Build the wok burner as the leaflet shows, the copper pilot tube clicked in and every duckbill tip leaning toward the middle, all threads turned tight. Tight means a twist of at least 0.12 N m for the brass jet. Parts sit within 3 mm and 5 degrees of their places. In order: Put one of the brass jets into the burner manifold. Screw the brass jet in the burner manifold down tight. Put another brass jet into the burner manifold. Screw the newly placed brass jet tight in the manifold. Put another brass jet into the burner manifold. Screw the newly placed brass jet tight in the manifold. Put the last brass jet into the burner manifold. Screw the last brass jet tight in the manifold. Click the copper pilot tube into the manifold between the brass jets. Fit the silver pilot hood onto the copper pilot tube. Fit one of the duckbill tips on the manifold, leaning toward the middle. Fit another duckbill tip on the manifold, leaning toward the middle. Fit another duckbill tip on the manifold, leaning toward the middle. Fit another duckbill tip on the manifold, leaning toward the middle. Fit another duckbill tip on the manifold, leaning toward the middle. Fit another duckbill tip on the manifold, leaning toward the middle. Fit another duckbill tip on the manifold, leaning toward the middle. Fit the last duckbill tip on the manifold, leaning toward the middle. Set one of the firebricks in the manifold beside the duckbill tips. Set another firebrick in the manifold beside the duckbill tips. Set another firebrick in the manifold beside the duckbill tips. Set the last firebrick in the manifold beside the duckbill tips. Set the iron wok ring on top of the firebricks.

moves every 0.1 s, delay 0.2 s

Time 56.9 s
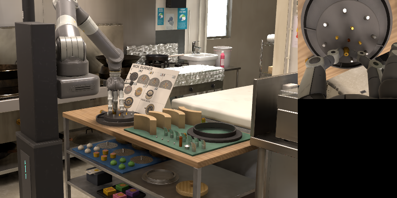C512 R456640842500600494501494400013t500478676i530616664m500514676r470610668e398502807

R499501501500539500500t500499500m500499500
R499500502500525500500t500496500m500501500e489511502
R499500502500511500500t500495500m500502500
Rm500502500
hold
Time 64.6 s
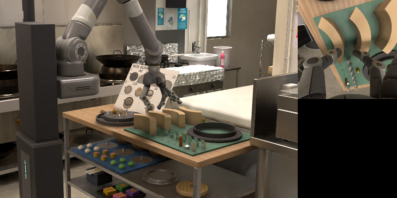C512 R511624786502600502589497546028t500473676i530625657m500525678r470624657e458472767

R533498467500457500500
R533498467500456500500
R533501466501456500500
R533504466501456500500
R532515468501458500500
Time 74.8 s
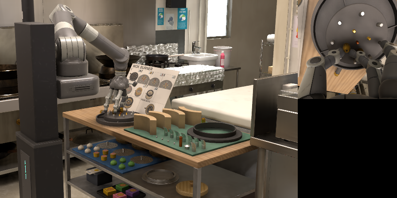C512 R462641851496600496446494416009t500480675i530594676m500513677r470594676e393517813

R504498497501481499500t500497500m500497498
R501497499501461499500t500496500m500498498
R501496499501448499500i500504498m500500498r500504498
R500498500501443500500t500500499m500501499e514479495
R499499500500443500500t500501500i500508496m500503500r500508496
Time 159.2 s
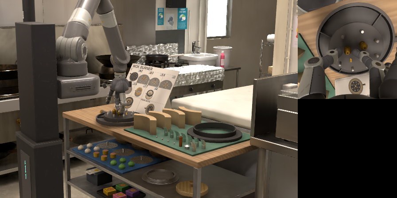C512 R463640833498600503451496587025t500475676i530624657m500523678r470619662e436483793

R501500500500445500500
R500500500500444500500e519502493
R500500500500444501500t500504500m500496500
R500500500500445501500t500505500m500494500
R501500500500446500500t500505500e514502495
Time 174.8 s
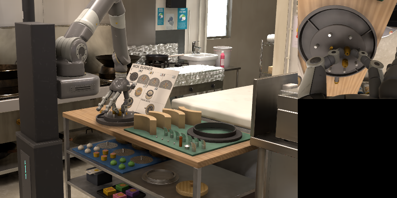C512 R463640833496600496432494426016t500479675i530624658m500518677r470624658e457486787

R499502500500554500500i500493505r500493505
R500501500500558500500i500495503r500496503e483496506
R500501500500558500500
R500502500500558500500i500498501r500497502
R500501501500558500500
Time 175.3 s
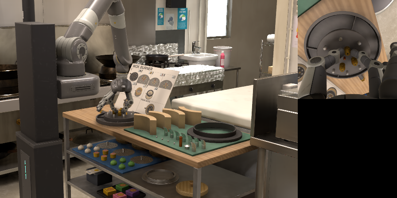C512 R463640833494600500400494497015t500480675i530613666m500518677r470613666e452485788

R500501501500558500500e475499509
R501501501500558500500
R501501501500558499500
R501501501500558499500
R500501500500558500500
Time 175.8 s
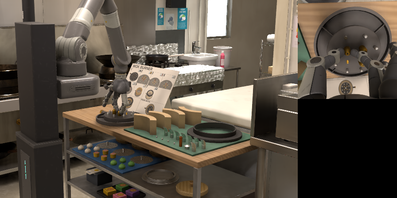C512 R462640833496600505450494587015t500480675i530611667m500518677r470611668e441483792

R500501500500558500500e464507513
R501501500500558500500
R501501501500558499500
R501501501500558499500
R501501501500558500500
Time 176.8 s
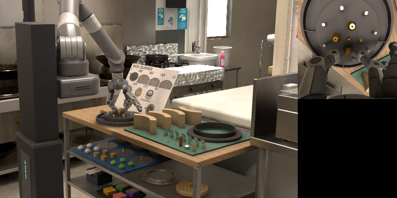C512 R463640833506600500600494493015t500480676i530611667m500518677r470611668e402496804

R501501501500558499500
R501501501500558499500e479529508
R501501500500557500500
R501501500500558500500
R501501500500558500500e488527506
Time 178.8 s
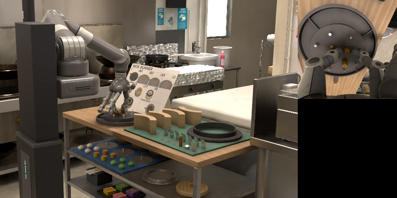C512 R463640833498600498438497422024t500475676i530621660m500522678r470618663e383522811

R501499500501449500500r500504496
R501499500500447500500r500502498
R500499500500447499500
R499499500501447500500e518480495
R499500499500446500500
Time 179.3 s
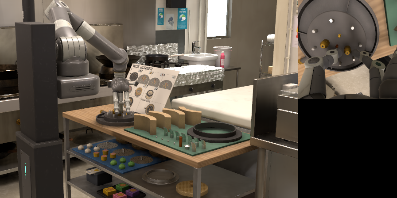C512 R463640833500600500529500404024t500475676i530624657m500522678r470624657e389510808

R501500499500445500500
R501499500500444500500
R500499500500451500500
R500500500500463500500e515489496
R500502499500478500500
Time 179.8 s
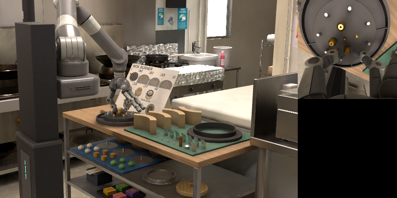C512 R463640833500600500598500478024t500475676i530624657m500523678r470624657e402498805

R500504500500492500500t500501500
R500506499t500505500m500496500
R500507500
R500505500t500505500m500496500
Rt500500499m500499500
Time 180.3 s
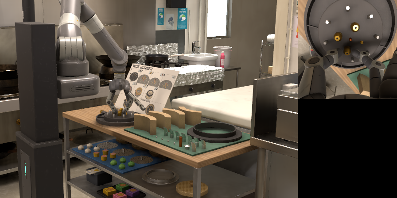C512 R463641833500600500599500515023t500476676i530624657m500522678r470624657e407496805

Rt500510496i500498501m500487495r500497503
Rt500518492i500495504m500473488r500493506
Rt500525489i500493506m500465482r500493506
Ri500492506r500492506
Ri500492506r500492506
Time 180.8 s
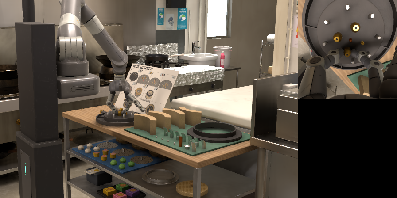C512 R463643833500600500599500515015t500479675i530622659m500518677r470622660e407497805

R500500500500504500500i500492506r500492506
R500500500500511500500i500492505r500492505
R500499500500516500500i500492505r500492505
R500499500500518500500i500492505r500493504
R500500500500518500500i500492505r500493504
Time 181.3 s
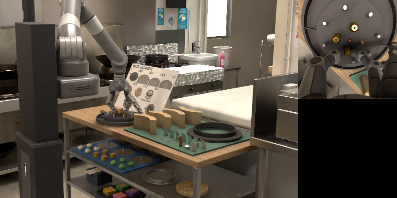C512 R463643833500600500600500507014t500480675i530610668m500517677r470610669e406497806

R500500500500517500500e491507503
R500499500500517501500i500497502r500495502
R501500500500518501500
R500500500500518500500i500500499r500496501
R500499500500517500500i500501499r500496502
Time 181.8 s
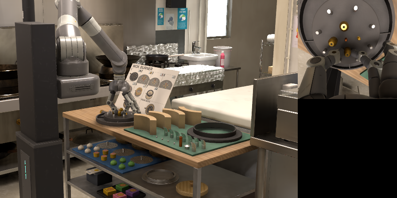C512 R463643833500600500597500474014t500480675i530600675m500517677r470600674e402500807

R500499500500513500500i500500499
Ri500497501
R501500501
Ri500496502
Rt500522490m500468484
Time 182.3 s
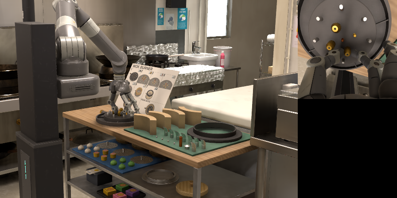C512 R463643833500600500587500451014t500480675i530599674m500518677r470595676e398503807

R501499501t500511496i500499500m500484494
Rt500499500i500502499m500499500
R501499501t500498500m500501500
Rt500498500m500502500
Rt500497500m500503500
R500499500
hold
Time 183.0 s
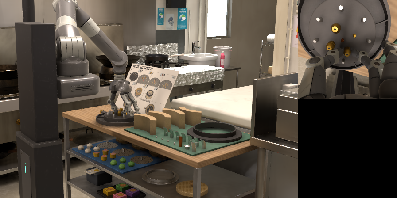C512 R463642833500600500587500451019t500477676i530597675m500520678r470594677e399503807

Rt500498500i500513493m500502500r500514493
Ri500517490m500502500r500519489
Ri500516490r500522486
Rt500499500i500515489r500515489
R500498500i500511491m500501500r500512491
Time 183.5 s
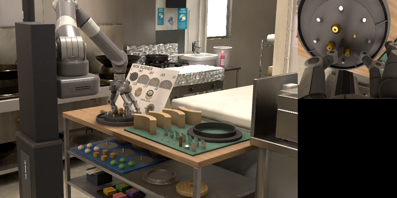C512 R463642833500600500587500451025t500474676i530607670m500523678r470605671e399502807

R500496500i500508493r500507494
R502487500500501500500e496494495
R506475500r500501499e496488491
R520468501500501500500i500501499e506486492
R539468502500502500500r500503497e519490498
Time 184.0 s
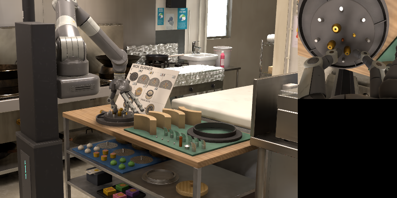C512 R463640833500600500587500451027t500474676i530623658m500524678r470622660e398501806

R554475503499503500500i500501500r500504497
R561483504499504500500
R562489504499504499500r500503497
R562491504500503499500
R563491504500503499500
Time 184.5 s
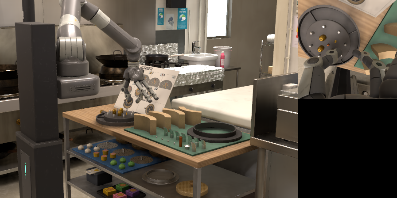C512 R485625835501600499585499447028t500474676i530626656m500524678r470623658e410498806

R563491504500504499500e542520508
R563492504500504499500
R562492504500504498500
R563492504500504498500
R563492504500504499500
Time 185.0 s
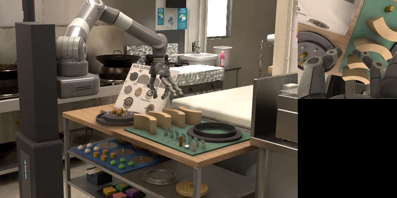C512 R520620837501600498581498441028t500474676i530625657m500524678r470625657e434508811

R560498504500503499500
R557506504501503498500
R550519504501503498500
R538537503501502499500
R523546502501501499500
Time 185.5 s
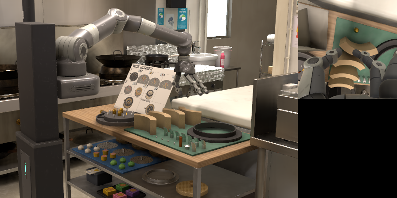C512 R553618839503600496577495436028t500474676i530625657m500524678r470625657e462523807

R510540502e512530497
R502525502e502519502
R499511501e498505503
hold
hold
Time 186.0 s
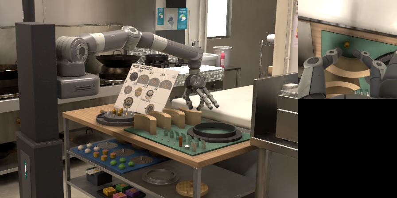C512 R565637840503600496575495434028t500474676i530625657m500524678r470625657e476542802

hold
hold
hold
R500500501
hold
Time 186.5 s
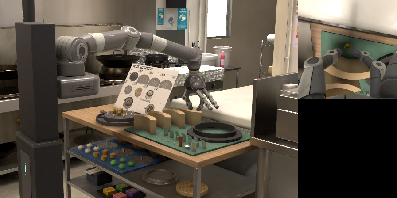C512 R565638840504600497575495434028t500474676i530625657m500524678r470625657e476542803

hold
hold
R500508498500501500500
R501516496
R501520497
R501519500
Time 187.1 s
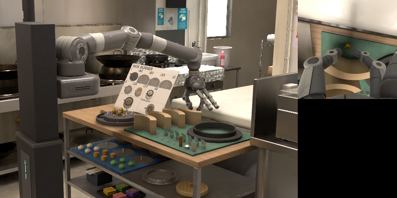C512 R565639840504600497575495434028t500474676i530625657m500524678r470625657e476543802

R499516500
R500512500t500504500m500496500
R500507500t500505500
Rt500505500m500496500
Rt500505500m500496500
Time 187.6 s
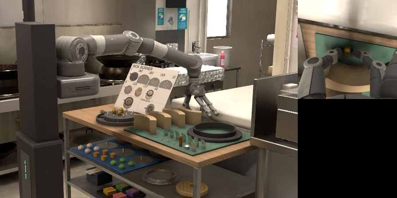C512 R565648839504600497574495433026t500474676i530625657m500524678r470625657e477548802

Rt500505500m500496500
Rt500502499m500497499
Rt500507497i500497503m500488495r500495504
Rt500513494i500493506m500480491r500493506
R500495500t500515494i500491508m500478490r500493506
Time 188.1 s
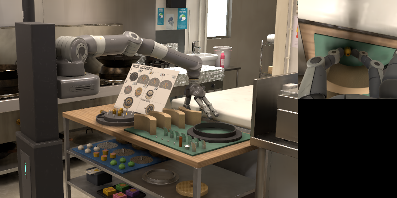C512 R565649839504600497574495433018t500479676i530625657m500520678r470625657e477549802

R500488500i500492506m500478491r500492506
R500477499i500492506r500492506
R498467498500497500500i500493505r500492506
R491456494500487500500r500492505
R483451488500477501500r500492505e476450507
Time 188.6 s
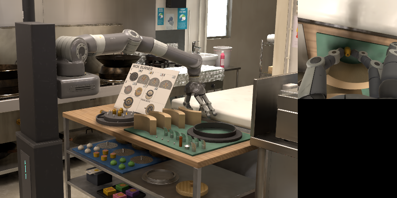C512 R565644839504600497574495433015t500480675i530611668m500519677r470614665e476545802

R476460482499467500500i500501499r500492505e471447505
R471475479499459500500r500492505e473448499
R468489478499456501500e479452493
R469497476499455501500e485458489
R469501477499455500500e489461485
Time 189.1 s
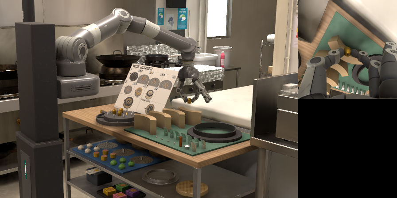C512 R555623832506600500597494477015t500480675i530604673m500518677r470602673e464518804

R469501477499456500500
R469501479499456501500
R470501481499456501500
R470502485499457500500
R469502488499457500500
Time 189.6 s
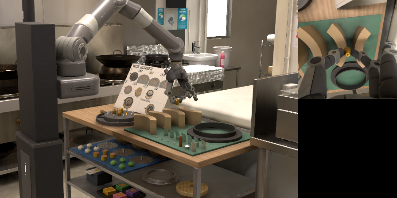C512 R538623820505600504581494558015t500480675i530603674m500518677r470599675e458496795

R469502491499456501500e500482482
R470501495500456501500e501485483
R470502499500456501500e501487484
R471502501500457500500
R470502505500457500500
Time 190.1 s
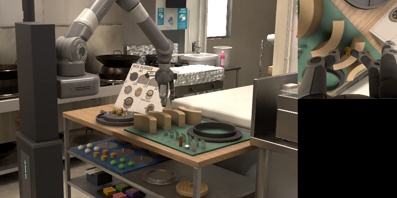C512 R521624814501600506510494599015t500480675i530603674m500518677r470599675e458483783

R470501508499456501500
R470501511499456501500
R471502515500457500500
R471502518500457500500e497499502
R470502521500457501500e496501505
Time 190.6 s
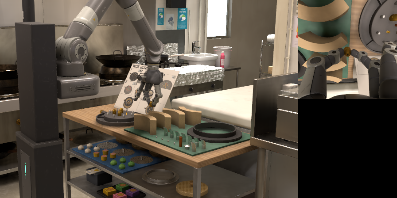C512 R504625817496600504432495573015t500480675i530603674m500518677r470599675e459479777

R470502523500457501500e497503506
R470502524500457500500e497503506
R470503524501456500500e497504508
R470505524501456500500
R470511524500457500500
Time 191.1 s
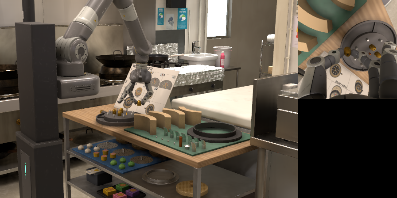C512 R488627829495600500400495498015t500480675i530603674m500518677r470599675e457480779

R472517522500460500500e509516512
R480521515500472501500e515518509
R491521507501486500500e515517507
R497514502501495500500
hold
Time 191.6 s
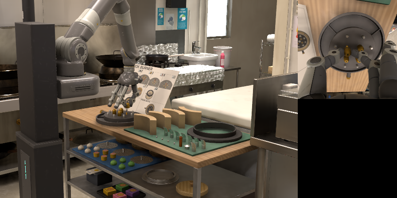C512 R473634841496600496428494430015t500480675i530603674m500518677r470599675e460486785

hold
hold
R500500500500500500500
hold
R500501500
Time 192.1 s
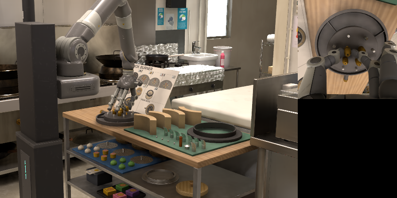C512 R472638841496600496432495427015t500480675i530603674m500518677r470599675e462489786

R500502500
R500504500
R499504500
R500504499
R500504499
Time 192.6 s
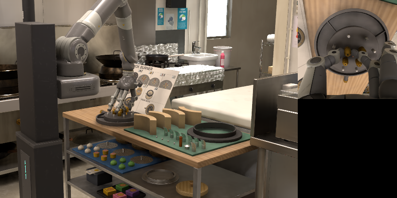C512 R472639841496600496432495427015t500480675i530603674m500518677r470599675e462490787

R500504500
R500504500
R500503500
hold
hold
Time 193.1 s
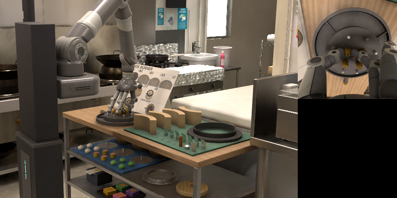C512 R472641841496600496432495427015t500480675i530603674m500519677r470599675e463491788

R500500500500511500500t500513495m500481492
R501500500500525500500t500511496m500482494
R501500500500540500500m500484494
R501500499500551500500t500510496
R500500499500556500500t500509497m500485495
R500500500500556500500e480496508
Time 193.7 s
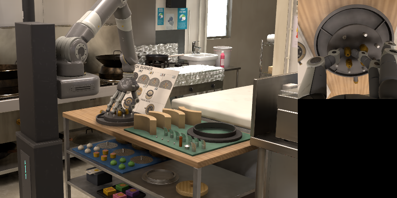C512 R472641841495600498410495456015t500480675i530603674m500519677r470599675e461491789

R500500499500556500500
R500500500499556500500m500486495
R500500500499556500500
R500500499500556500500t500509497
R500500500500556499500e472500511
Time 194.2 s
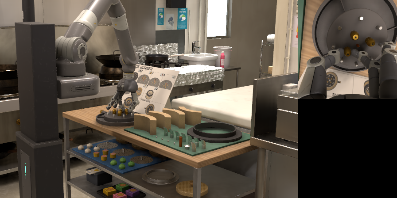C512 R472641841495600503419494558015t500480675i530603674m500519678r470599675e451489793

R500500500500555499500
R500500500500555500500
R500500500500556500500e466507513
R500500500500556500500
R500500500499556500500
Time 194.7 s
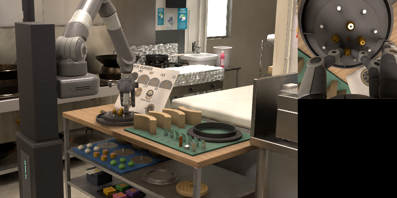C512 R472641841500600506513494599016t500480676i530603674m500519678r470599675e436489798

R500500500499556500500
R500500500500555499500e462517513
R500500500500555499500
R500500500500556500500
R500500500500556500500
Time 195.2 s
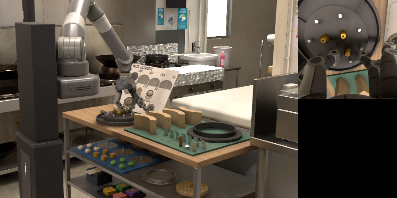C512 R472641841505600502594495535016t500480676i530603674m500518677r470599675e417495805

R500500501499556500500e470527511
R500500501499556500500
R500500501500556499500
R500500500500556499500
R500500500500556500500
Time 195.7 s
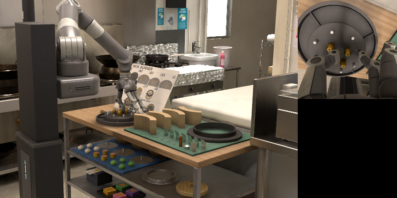C512 R472641841504600496575495434016t500480676i530603674m500519678r470599675e401509811

R500500501500556500500e488525506
R500500500500555500500
R500500500500555500500
R501500500500554500500t500507497i500504497m500490496
R500500500500544500500t500502499i500502499m500496499e493519503
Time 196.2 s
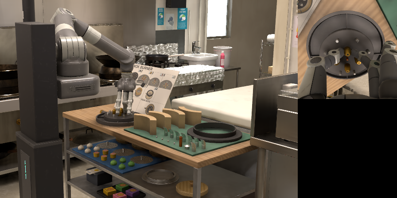C512 R472641841499600495477495403016t500480676i530603674m500519678r470599675e393522814

R500500500500530500500t500499500i500501500m500501500
R500498500500505500500t500498500m500502500
R500497500501480499500t500497500m500503500
R500496499501460499500i500499500
R500496499501449500500t500497500i500504498r500505497e507478496
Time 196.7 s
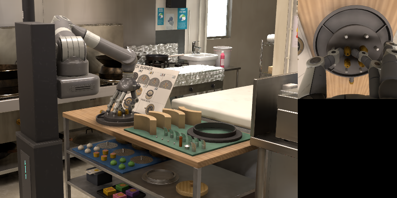C512 R472641841496600496423495436019t500478676i530602674m500521678r470599675e390529815

R501498499501444500500i500512492r500513492
R500500499500443500500i500515490r500518488
R500499499500444500500i500511492r500515490
R500499500500444500500i500509492r500513490
R500500500500444500500r500508493e515478493
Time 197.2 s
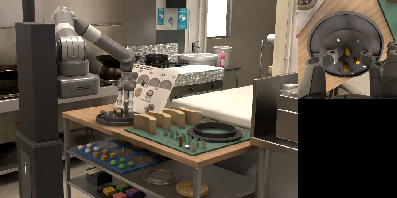C512 R472640841500600496506496400024t500475676i530612667m500522678r470610668e395517813

R500500500500444500500r500505495
R500499499500444500500i500504496r500503497
R500499499501444500500
R500500499500445500500e525479491
R500499499500445500500
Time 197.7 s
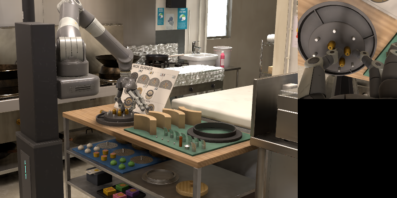C512 R472640841503600498591496459025t500475676i530616665m500522678r470623658e405504809

R500499500500444501500i500506495e528483490
R501500499500444501500
R500500499500444500500
R500499500500444500500i500504497
R500499500500444500500i500505496
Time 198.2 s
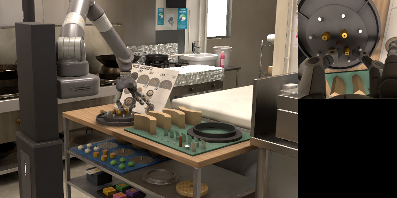C512 R472640841503600502579497561025t500475676i530616664m500522678r470624657e421493804

R501500499500444500500i500505496
R501500499500445501500i500505495e528495490
R500500500500445501500i500504496
R500500500500444500500i500504496
R501500500500444500500i500503497
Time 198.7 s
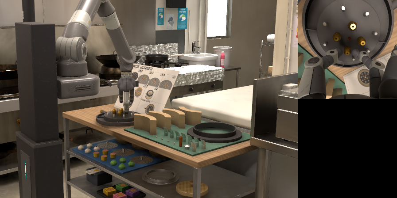C512 R472640841499600503484497599025t500475676i530621660m500522678r470624657e437488797

R501500500500444500500
R501500500500445501500e520501492
R500500500500445501500i500503497
R499500500500444500500t500504500i500505495m500496500
R500500500500444500500t500505500i500506495m500495500
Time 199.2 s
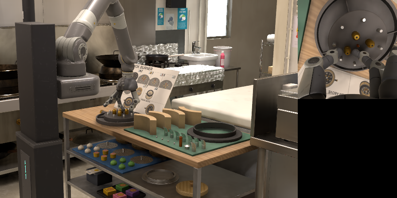C512 R472640841497600501405497532025t500475676i530619662m500522678r470624657e450488792

R501500500500447501500t500501500m500499500
R501502500499457502500t500503499i500504496m500495498r500499501
R500504500499469502500t500506498i500498501m500490496r500495504
R500503501499484501500t500509497i500493506m500485495r500493506
R500501501500495500500t500509497i500493506r500492506
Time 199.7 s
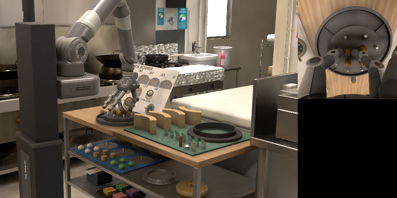C512 R472640841496600497422495437019t500478676i530623659m500520678r470624657e461490788

R500500500500500500500i500494504r500492506
Ri500495504r500492506
Ri500495503r500492505
R500501500500502500500i500494504r500492505
R500501500500512500500r500492505
